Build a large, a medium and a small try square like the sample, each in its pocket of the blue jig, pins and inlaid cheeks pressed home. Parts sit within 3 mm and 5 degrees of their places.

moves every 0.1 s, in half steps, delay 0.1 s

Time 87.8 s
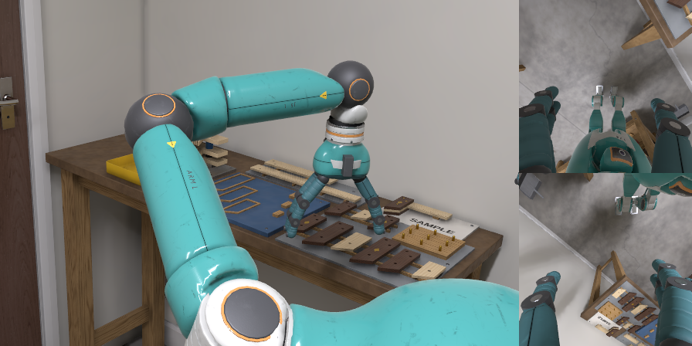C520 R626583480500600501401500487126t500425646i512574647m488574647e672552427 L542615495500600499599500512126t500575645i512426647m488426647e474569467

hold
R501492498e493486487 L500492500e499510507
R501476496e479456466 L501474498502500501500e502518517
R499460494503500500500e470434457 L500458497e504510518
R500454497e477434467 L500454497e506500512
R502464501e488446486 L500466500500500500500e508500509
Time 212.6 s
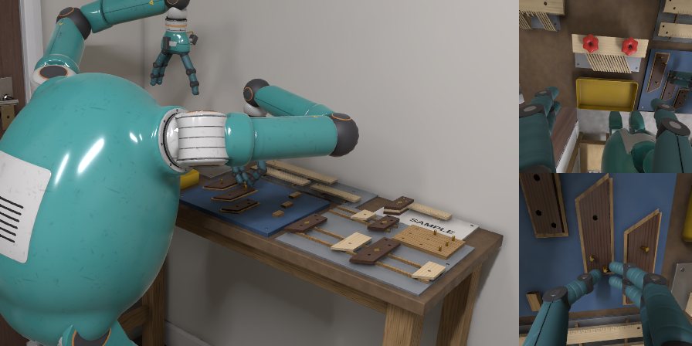C520 R505656659493600503422493562011t500485646i512514646m488513646e553606598 L453606696500600500579500439126t500575645i512426647m488426647e382570706

hold
R498492499
R497486500498500499500
R493482502498500496500
R486484505498500493500
R482490504496500492500
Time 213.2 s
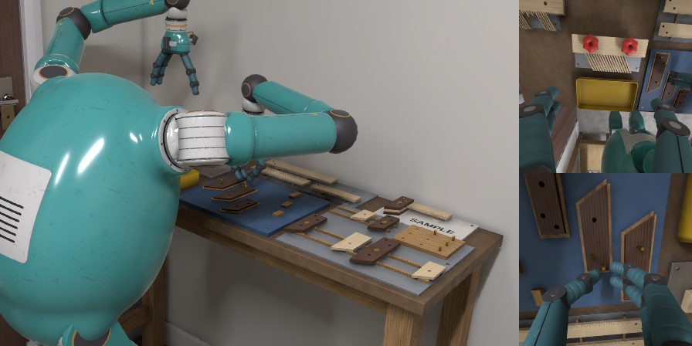C520 R503653659495600502422495562011t500485646i512514646m488514647e553605599 L453606696500600500579500439126t500575645i512426647m488426647e382570706

R485496503496502492500
R490500503
R496506502498500499500
R500510500
R501510498
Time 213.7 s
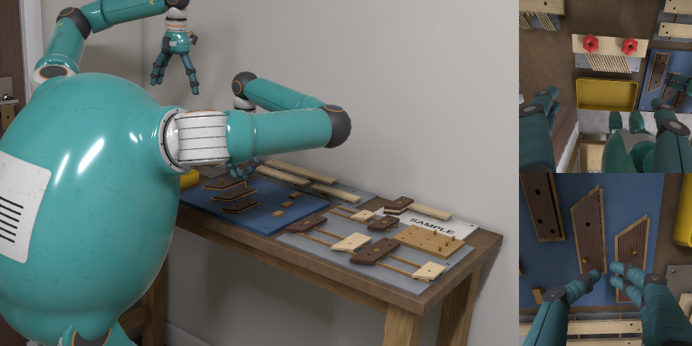C520 R501653660500600500422500562011t500485646i512514646m488514647e550603604 L453606696500600500579500439126t500575645i512426647m488426647e382570706

R501510498
R500512500
R500514500
R501518498t500498501
R501520498
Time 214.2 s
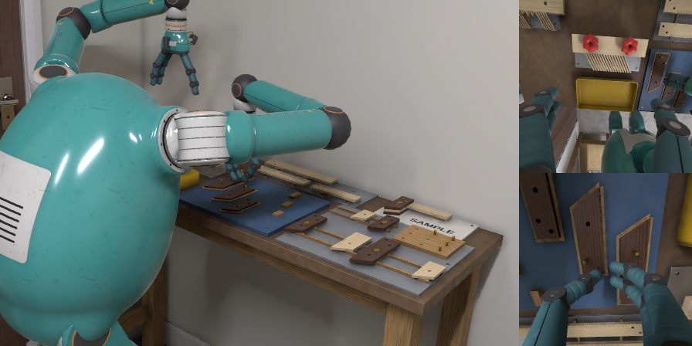C520 R501654660500600500422500562010t500487644i512514646m488514647e550604604 L453606696500600500579500439126t500575645i512426647m488426647e382570706

R500524500t500497502
R500524500t500496503
Rt500495503
Rt500494504
hold
R497520500t500493504
R499504502t500492505
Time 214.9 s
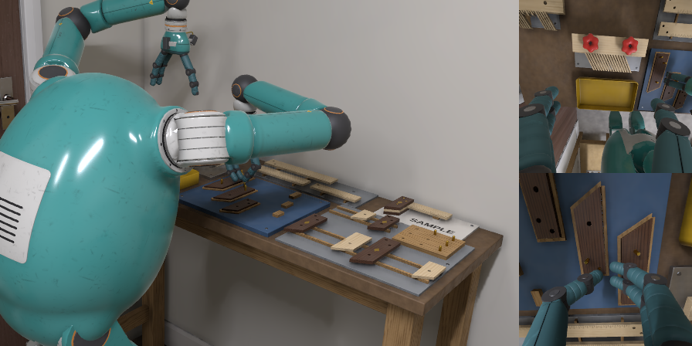C520 R501654660501600500422501562009t500488644i512514646m488514647e550604603 L453606696500600500579500439126t500575645i512426647m488426647e382570706

R504484498
R529472485t500493504
R558466471t500499500
R577480459503500502500t500503498
R588494455t500505497e540486412
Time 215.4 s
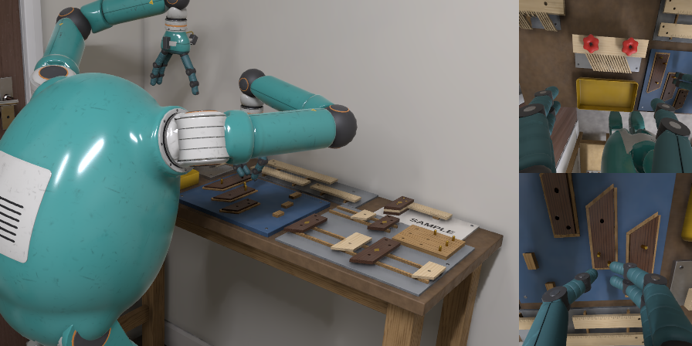C520 R507649657500600500422500562016t500480648i512514646m488514647e553602598 L453605696500600500579500439126t500575645i512426647m488426647e382570706

R592500453
R594502454
R592504453499500502500
R591500454500500503500
R592500453
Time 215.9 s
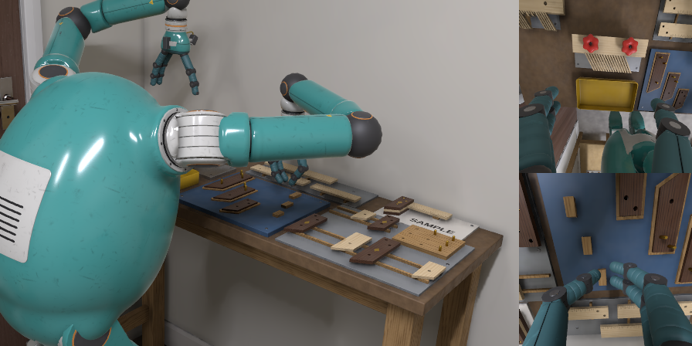C520 R535648643498600501422498562012t500485646i512514646m488514647e563598570 L453606696500600500579500439126t500575645i512426647m488426647e382570706

R594502454
R591502454502500501500
R592502453
R592502453e498484448
R591502454500500500500e496482456
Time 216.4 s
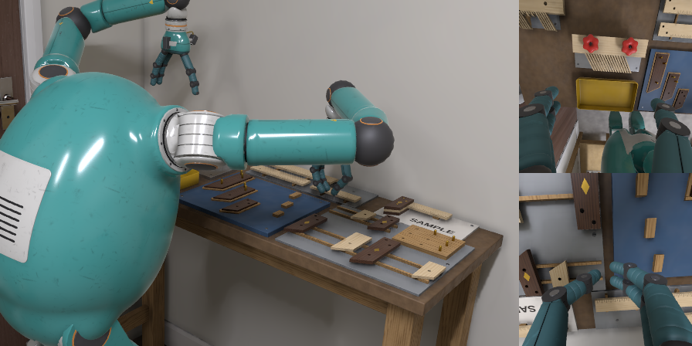C520 R559649631497600502422496562011t500485646i512514646m488514647e564596555 L453606696500600500579500439126t500575645i512426647m488426647e382570706

R591500454502500501500
R592500453
R594502454
R594502454500500500500
R591502454
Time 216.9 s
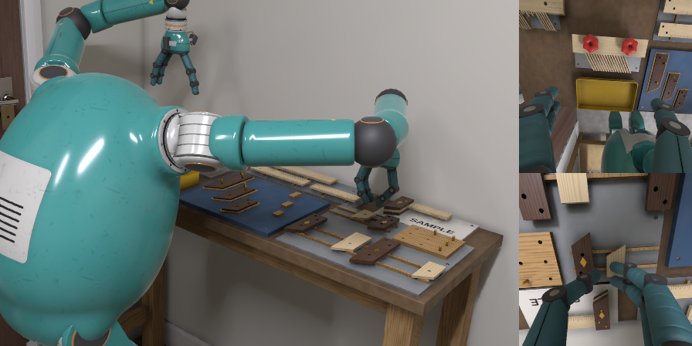C520 R585649618496600503422495562011t500485646i512514646m488514647e562594546 L453605696500600500579500439126t500575645i512426647m488426647e382570706

R591502454502500501500
R590502453
R585502455500500500500
R574508464
R555516474500500500500
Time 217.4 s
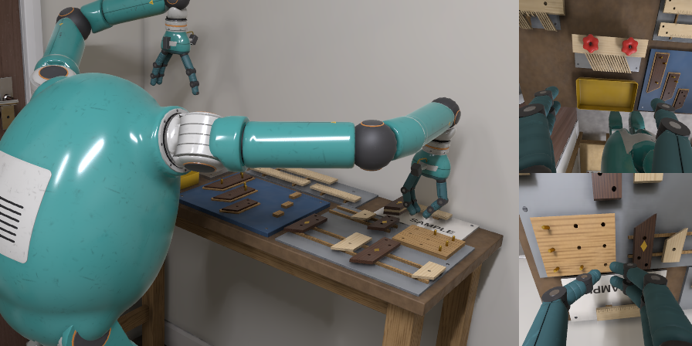C520 R612649605494600504422493562011t500485646i512514646m488514647e563596549 L453606696500600500579500439126t500575645i512426647m488426647e382570706

R528520486e500506513
R509520495e500500503
R501512498
hold
hold
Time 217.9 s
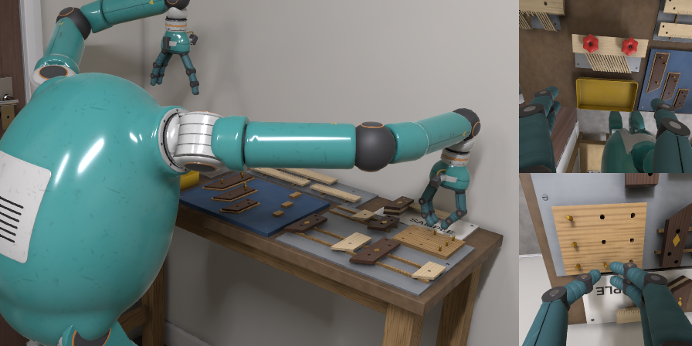C520 R617654602494600504422493562011t500485646i512514646m488514647e563597551 L453606696500600500579500439126t500575645i512426647m488426647e382570706

hold
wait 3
R500504500
R500508500
R499512502
R499514502
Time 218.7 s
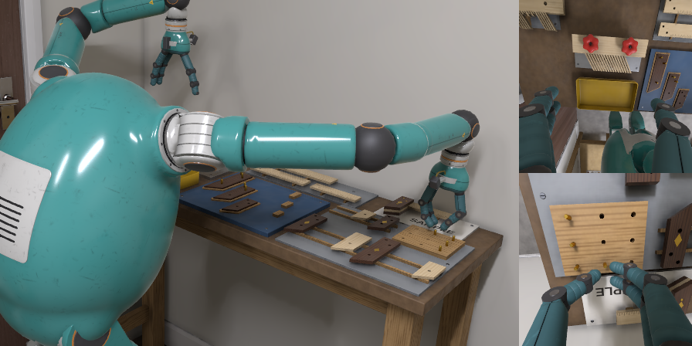C520 R617655602494600504422493562011t500485646i512514646m488514647e563598551 L453606696500600500579500439126t500575645i512426647m488426647e382570706

R500514500
R500512500
hold
R500502500
Rt500504500i500496500m500495500
Rt500505500
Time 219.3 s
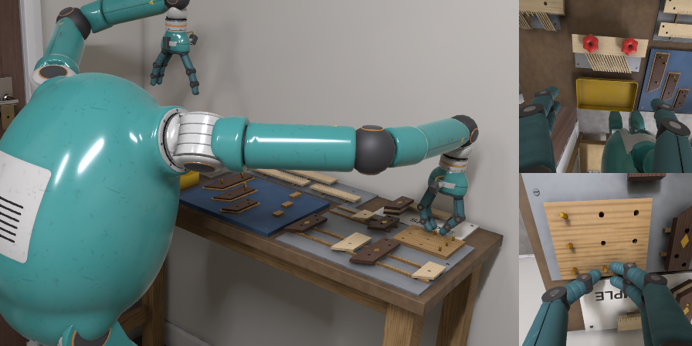C520 R617657602494600504422493562011t500485645i512514646m488514647e563599551 L453606696500600500579500439126t500575645i512426647m488426647e382570706

Ri500495500m500495500
Rt500505500i500495500m500494500
Rt500505500i500495500m500495500
Ri500495500
Rt500501499i500499499m500499499
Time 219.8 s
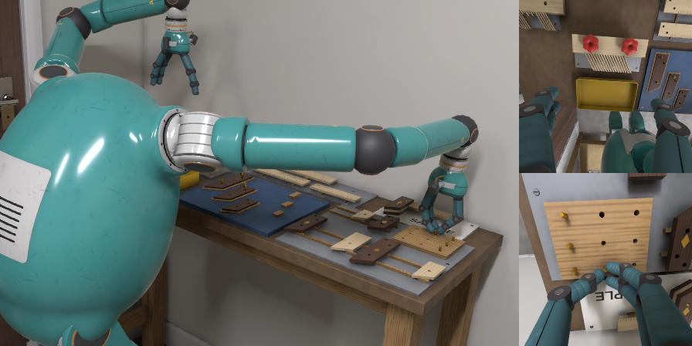C520 R617657602494600504422493562000t500491645i512509647m488507647e563599551 L453606696500600500579500439126t500575645i512426647m488426647e382570706

Rt500504498i500496498m500497498
Rt500505497i500495497m500497498
hold
Rt500505498i500494498m500497499
Rt500503499i500496499m500499500
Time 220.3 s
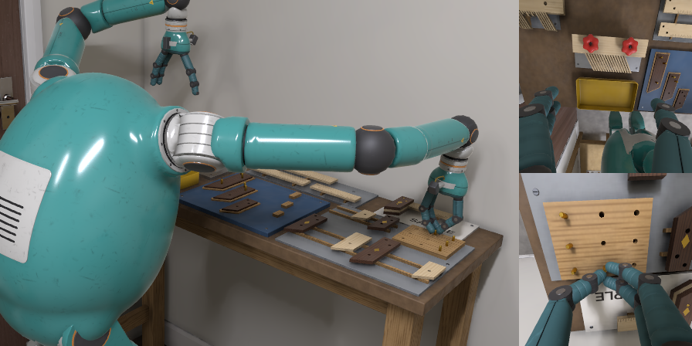C520 R617658602494600504422493562000t500493645i512508646m488503645e563599551 L453606696500600500579500439126t500575645i512426647m488426647e382570706

Rt500501500i500497499
hold
R500496500
R500488500
R502474501
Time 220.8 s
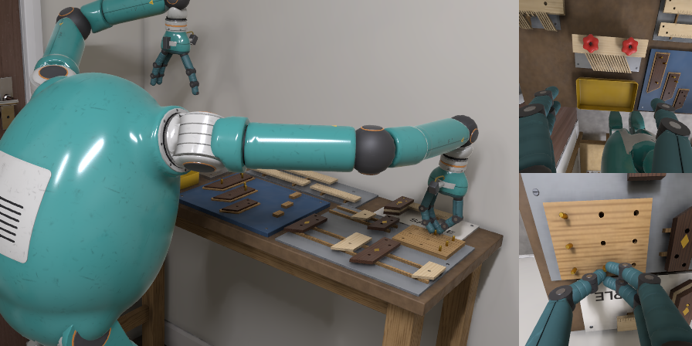C520 R617657602494600504422493562000t500492645i512508647m488503646e563599551 L453606696500600500579500439126t500575645i512426647m488426647e382570706

R496462502
R471458511
R443464522
R422480528
R411494530
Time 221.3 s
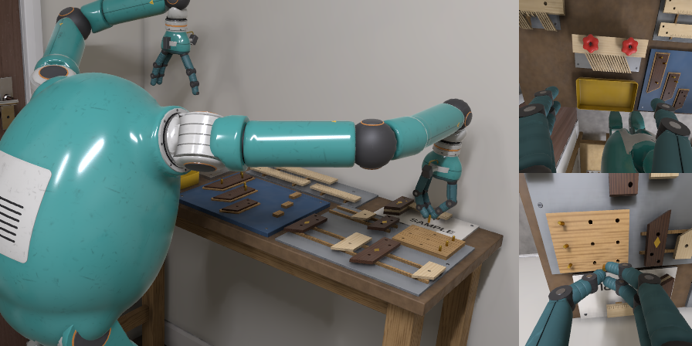C520 R611648605495600504422493562000t500492645i512508647m488503646e563595547 L453606696500600500579500439126t500575645i512426647m488426647e382570706

R407500532
R406498536t500504499i500496499e497488488
R406500533t500504498i500495498m500498499e498488493
R406500533t500505498e500492503
R407500535499500502500t500503498
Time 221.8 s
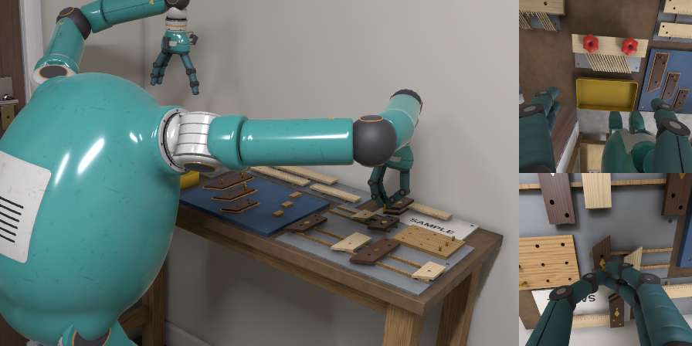C520 R585647614495600504422493562000t500493645i512508647m488503646e561591541 L453606696500600500579500439126t500575645i512426647m488426647e383570706

R406498533t500502499i500496498m500499500
R406498533
R405500535i500497499
R406500536
R407498535
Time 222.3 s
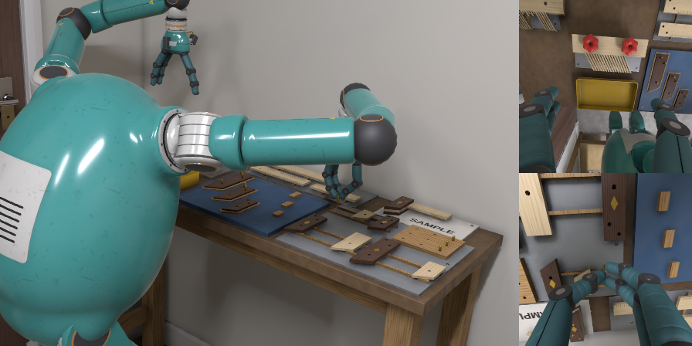C520 R559647623495600503422494562000t500492645i512507646m488503646e562592546 L453606696500600500579500439126t500575645i512426647m488426647e383570706

R407498535e505508549
R407500535e503508558
R407500535
R406502533
R405498535
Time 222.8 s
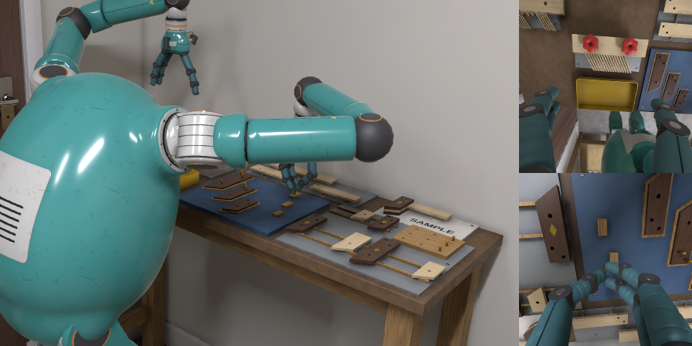C520 R530647633494600503422493562000t500493645i512508647m488503646e563597565 L453606696499600500579500439126t500575645i512426647m488426647e383570706

R407498535
R407500535
R409500533499500502500e477506586
R416504531e473502580
R428508528
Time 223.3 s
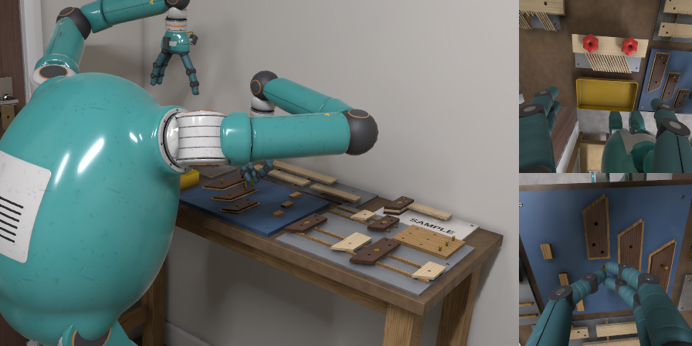C520 R507647641494600503422494562000t500493645i512508647m488503646e560599584 L453606696499600500579500439126t500575645i512426647m488426647e382570706

R455520516
R482528507
R497522500
R501510498
hold
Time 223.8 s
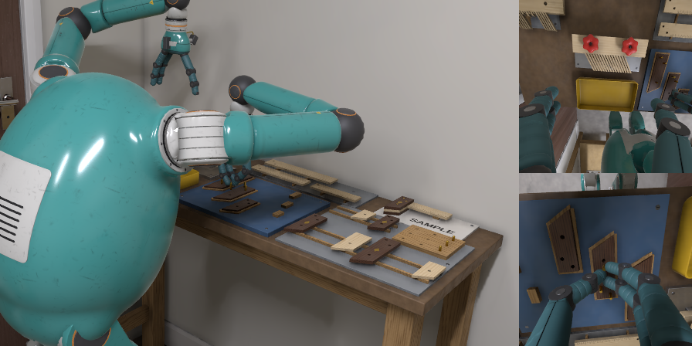C520 R496652645493600503422493562000t500493645i512508647m488503646e556602594 L453606696500600500579500439126t500575645i512426647m488426647e383570706

R500502500
hold
R500500500
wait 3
R497504498
R495508496
R495510496
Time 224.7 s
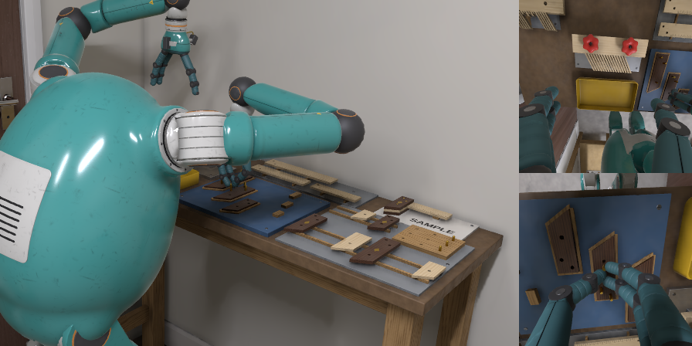C520 R496653645493600503422493562000t500493645i512508647m488503646e556603594 L453606696500600500579500439126t500575645i512426647m488426647e382570706

R498510499
R500508500
R500506500
R500504500
R500504500
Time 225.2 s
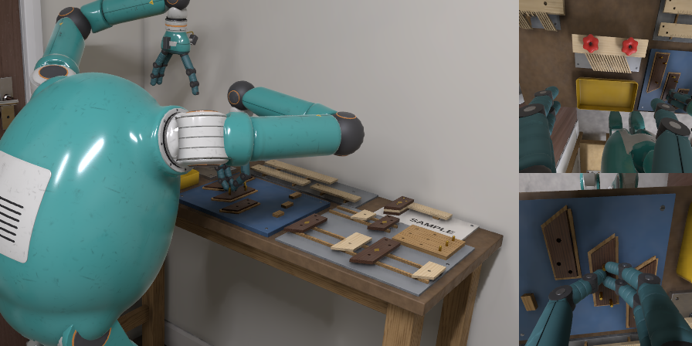C520 R495655644493600503422493562000t500493645i512508647m488503646e556604594 L453606696500600500579500439126t500575645i512426647m488426647e382570706

hold
hold
hold
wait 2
R500502500t500505498i500493497m500497499
R500504500m500496498
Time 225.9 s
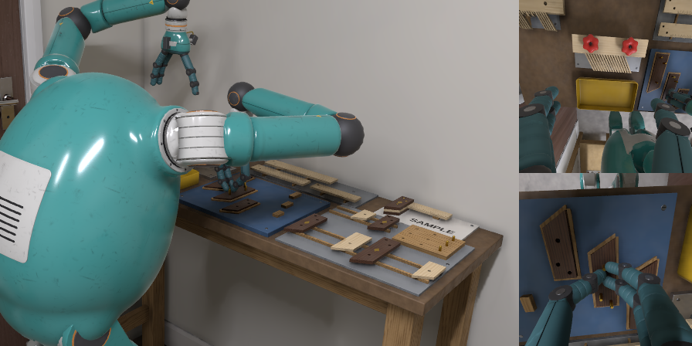C520 R495655644493600503422493562000t500493645i512508647m488503646e556605594 L453606696500600500579500439126t500575645i512426647m488426647e382570706

Rt500502499i500498499m500499499
Rt500499500i500502500m500502500
Rt500497500i500503500m500504500
Rt500496500i500504500m500504500
Rt500495500i500505500m500505500
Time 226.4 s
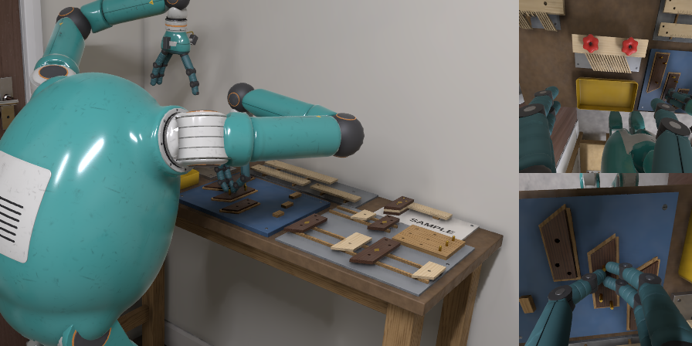C520 R495656644493600503422493562000t500492645i512509647m488504645e556605593 L453606696500600500579500439126t500575645i512426647m488426647e382570706

Rt500495500m500508501
Rm500507501
Rm500506501
hold
hold
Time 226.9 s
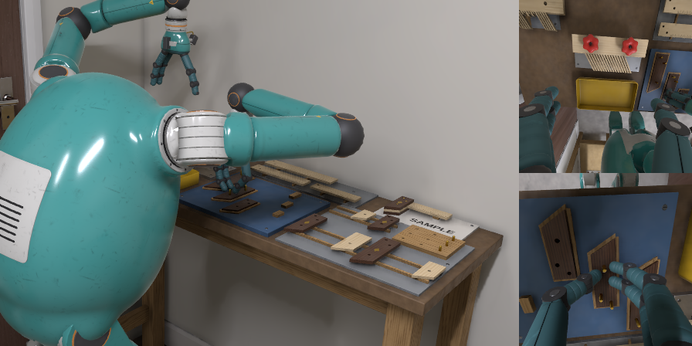C520 R495656644493600503422493562010t500486645i512514647m488512646e556605593 L453606696500600500579500439126t500575645i512426647m488426647e382570706

R500492500
R497484500
R492482501498500496500
R486484502496500492500
R484490505496500492500
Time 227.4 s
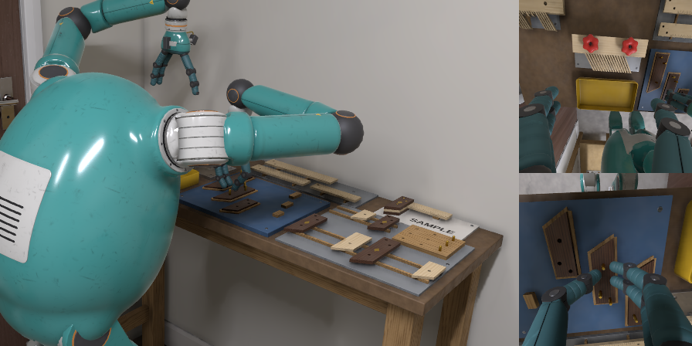C520 R494653644495600502422495562011t500485645i512514647m488514647e554602597 L453606696500600500579500439126t500575645i512426647m488426647e382570706

R485498506498500493500
R490502503
R496506499500498497500
R498508499
R500508500500500500500
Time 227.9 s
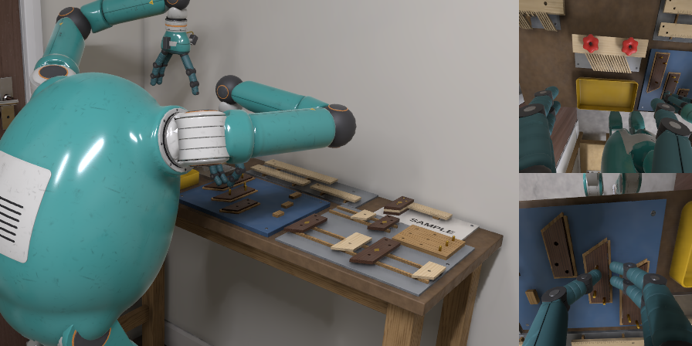C520 R491653645500600500421500562011t500485645i512514647m488514647e552602601 L453606696500600500579500439126t500575645i512426647m488426647e382570706

R503510500
R503512500t500499501
R501516498
R501520498t500497502
R501522498
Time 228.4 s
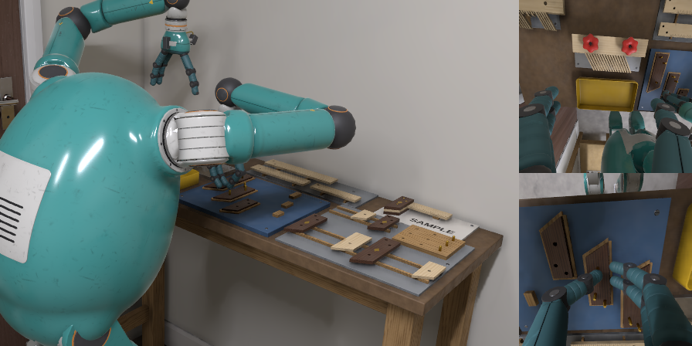C520 R492654645500600500422500562009t500487644i512514647m488514647e552603600 L453606696500600500579500439126t500575645i512426647m488426647e382570706

R500526500t500495503
R500526500
Rt500493504
Rt500492505
hold
R500522500t500491506
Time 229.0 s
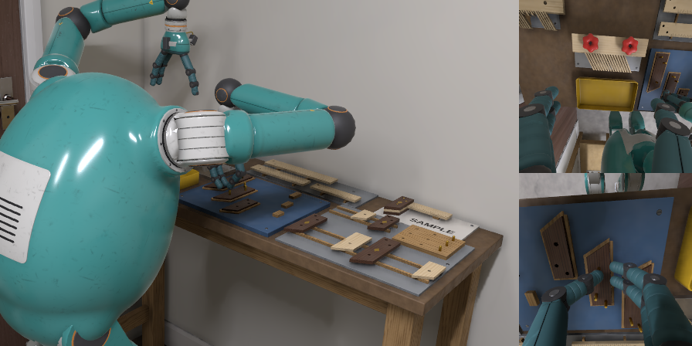C520 R492654645501600500422501562008t500488643i512514647m488514647e552603601 L453606696500600500579500439126t500575645i512426647m488426647e382570706

R500506500t500490506
R504488498
R528474486t500490504
R555466472t500501499
R576480460500500503500t500505497
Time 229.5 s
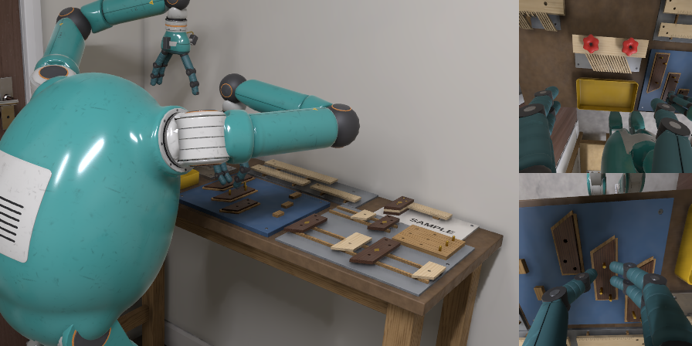C520 R498649642500600500422500562018t500479649i512514647m488514647e555600594 L453605696500600500579500439126t500575645i512426647m488426647e382570706

R587494453500500503500t500506497
R591500451
R591502451e524478390
R591502451500500500500e516478391
R590500453502500501500e506480398
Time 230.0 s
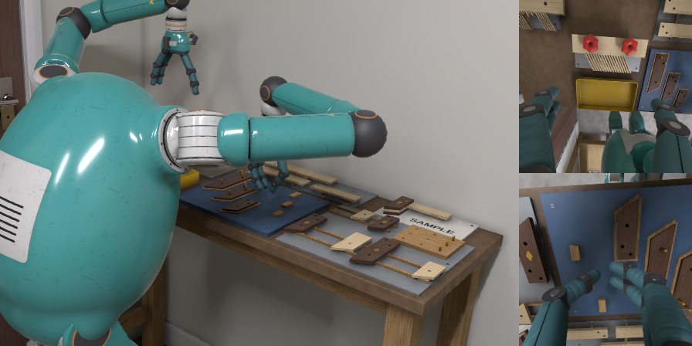C520 R520648630499600501422498562012t500484646i512514647m488514647e563597570 L453605696500600500579500439126t500575645i512426647m488426647e382570706

R591502451
R590502453
R590502453499500502500
R592500453
R591502451502500501500
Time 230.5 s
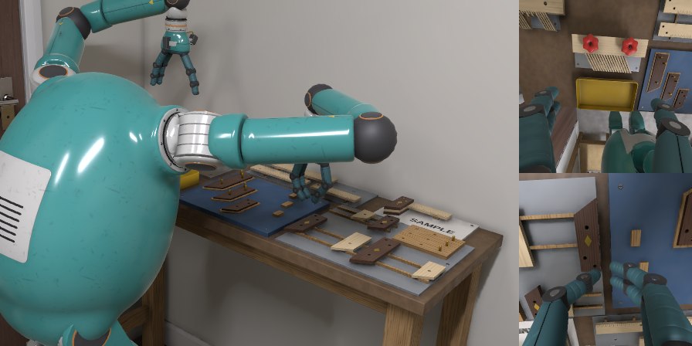C520 R548649616497600502422497562012t500484646i512514647m488514647e561590541 L453606696500600500579500439126t500575645i512426647m488426647e382570706

R590502453
R590500453
R590502453500500500500
R590502453502500501500
R591502451
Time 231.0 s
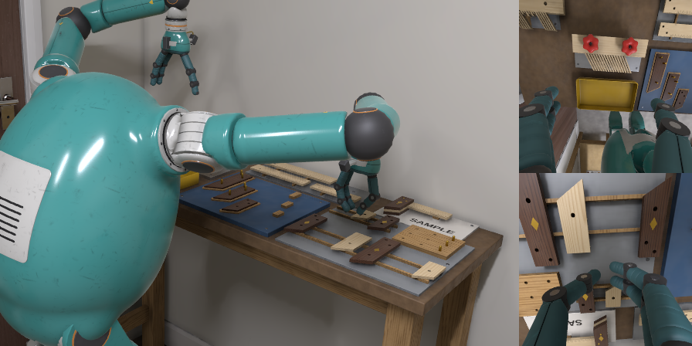C520 R571649604496600503422495562012t500484646i512514647m488514647e557585530 L453606696500600500579500439126t500575645i512426647m488426647e382570706

R591500451500500500500
R590502453
R590502453500500500500
R590502453
R588500455502500501500
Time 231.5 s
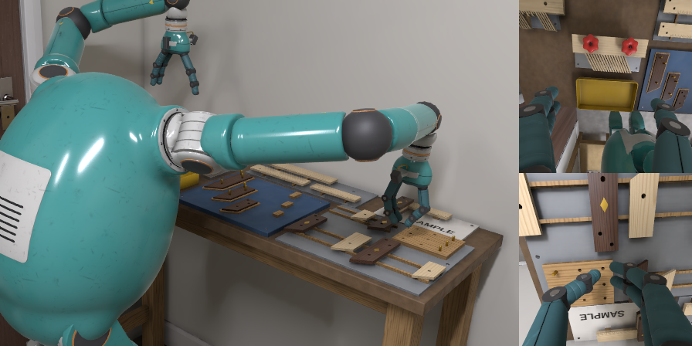C520 R596649591495600504422494562012t500484646i512514647m488514647e556585527 L453606696500600500579500439126t500575645i512426647m488426647e382570706

R581504457e510512520
R568510464
R551516474
R527520485
R508520496
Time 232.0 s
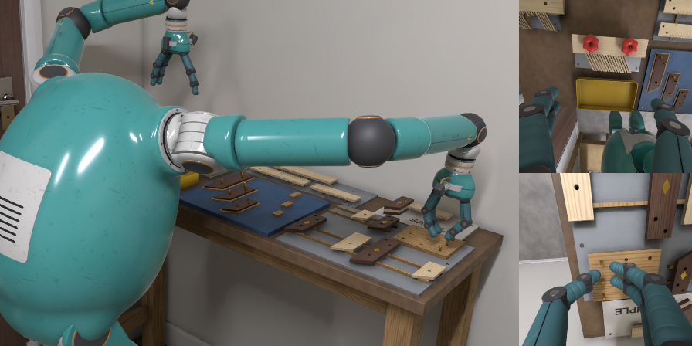C520 R615652581494600505422493562012t500484646i512514647m488514647e559589532 L453606696500600500579500439126t500575645i512426647m488426647e382570706

R500512500
hold
R500500500500500500500
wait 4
R499502502
R500506500
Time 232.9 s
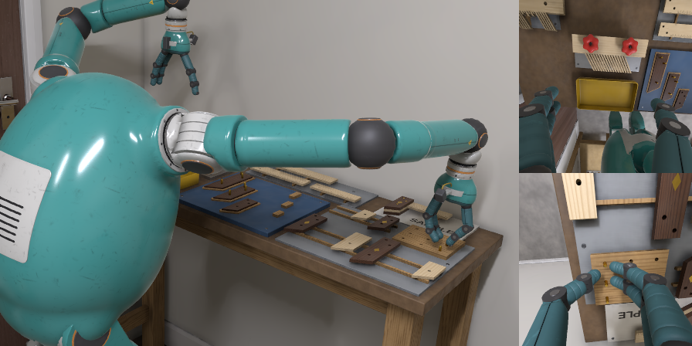C520 R615654581495600504422493562012t500484646i512514647m488514647e559590533 L453606696500600500579500439126t500575645i512426647m488426647e382570706

R500512500
R500514500
R500514500
R498512499
hold
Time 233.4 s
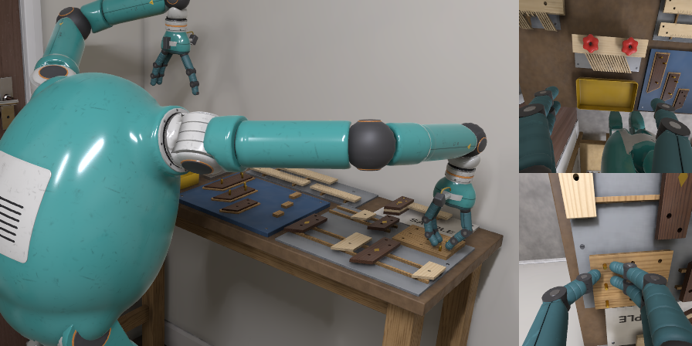C520 R615657581495600504422493562012t500484646i512514647m488514647e559591533 L453606696500600500579500439126t500575645i512426647m488426647e382570706

R501502498
Rt500505500i500496500m500496500
Rt500505500i500495500m500495500
Rt500505500i500495500
Rt500506500i500495500m500495500
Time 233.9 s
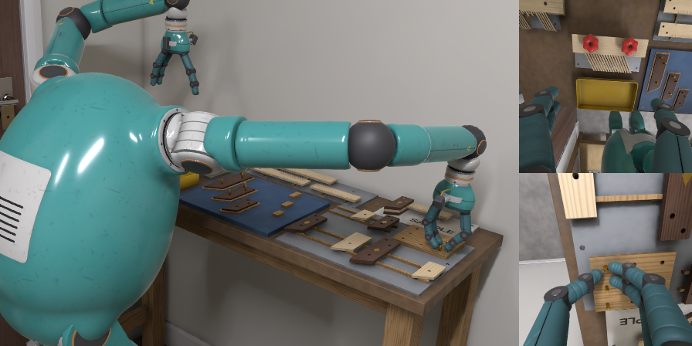C520 R615658581495600504422493562005t500489646i512511647m488511647e559591533 L453606696500600500579500439126t500575645i512426647m488426647e382570706

Rt500505500i500495500m500495500
Ri500495500m500495500
Rt500502498i500497498m500499499
Rt500505497i500495497m500498498
Rt500506497i500495497
